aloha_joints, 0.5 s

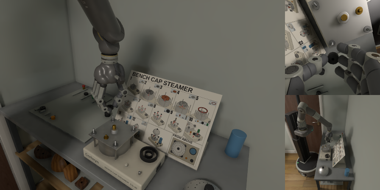R joints 37 37 52 118 -55 53 -151, 523 56 984, 0 1 -100, -100 3 0, 21, tips 0 -22 175, 30 17 177, 0 22 178, -30 17 177. Torso joints 834. Base. Camera 282 -511 1342, 51 73 -45, 84 -54 7
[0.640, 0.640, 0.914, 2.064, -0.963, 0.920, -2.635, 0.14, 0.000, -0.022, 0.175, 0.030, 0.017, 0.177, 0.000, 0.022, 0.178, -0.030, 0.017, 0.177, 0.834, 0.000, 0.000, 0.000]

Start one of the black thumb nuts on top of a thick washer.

[0.652, 0.664, 0.877, 2.063, -0.984, 0.895, -2.639, 0.04, 0.000, -0.021, 0.176, 0.030, 0.019, 0.177, 0.000, 0.018, 0.178, -0.030, 0.018, 0.178, 0.834, 0.000, 0.000, 0.000]
